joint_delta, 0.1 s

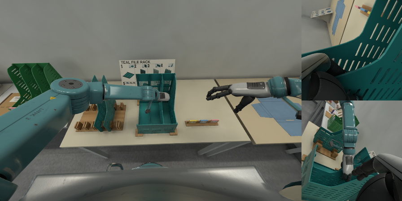R joints -5 60 25 127 99 -78 -34, 348 -309 340, 10 15 -98, 48 86 18, 96, tips 15 -12 123, 21 106 124, 4 106 125. L joints 77 5 -109 72 41 -26 6, 532 -89 139, 50 4 -86, -10 100 -1, 0, tips 15 -39 125, 21 -51 125, 4 -54 125. Torso joints 382. Base. Camera 118 -3 680, 60 -2 -80, -4 -100 0

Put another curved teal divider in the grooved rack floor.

L502500500501502499500500t501501500i500500500 B500500500
